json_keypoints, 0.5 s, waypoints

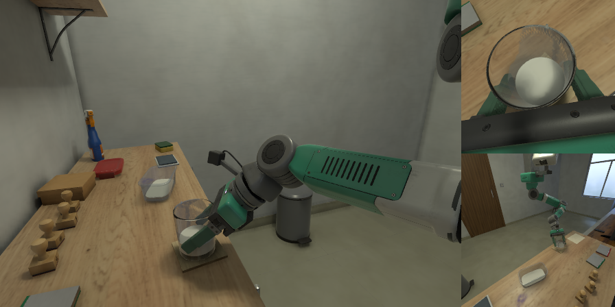R 502 -139 47, 67 -33 -66, -44 -90 0, 75. Base. Camera 563 281 334, -30 -91 -29, -95 32 -3
{"arm": {"points": [421.0, -99.2, 126.0, 522.8, -96.4, 46.7, 480.5, -181.8, 46.6]}, "base": [0.0, 0.0, 0.000]}

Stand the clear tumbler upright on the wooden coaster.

{"arm": {"points": [420.0, -98.9, 125.4, 529.6, -80.5, 46.1, 471.9, -197.0, 46.0]}, "base": [0.0, 0.1, 0.000]}
